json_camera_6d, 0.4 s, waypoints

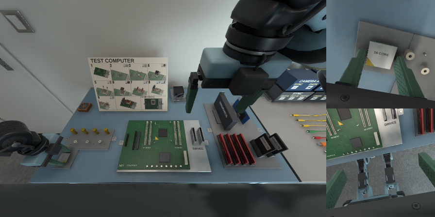R 120 -4 252, 0 64 77, 100 0 0, 110. L -437 212 476, 1 64 77, -1 -77 64, 44. Base. Head 0 50. Camera 524, 0 -64 -77
{"right": {"position": [0.120, -0.004, 0.252], "rotation": [0.001, -0.768, 0.640, 1.000, 0.001, 0.000], "gripper": 0.110}, "left": {"position": [-0.437, 0.212, 0.476], "rotation": [-1.000, 0.013, 0.006, -0.006, -0.771, 0.637], "gripper": 0.044}, "base": [0.000, 0.000, 0.000], "head": [0.000, 0.874]}

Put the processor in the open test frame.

{"right": {"position": [0.120, -0.004, 0.252], "rotation": [0.001, -0.768, 0.640, 1.000, 0.001, 0.000], "gripper": 0.110}, "left": {"position": [-0.437, 0.212, 0.476], "rotation": [-1.000, 0.013, 0.006, -0.007, -0.772, 0.636], "gripper": 0.028}, "base": [0.000, 0.000, 0.000], "head": [0.002, 0.874]}
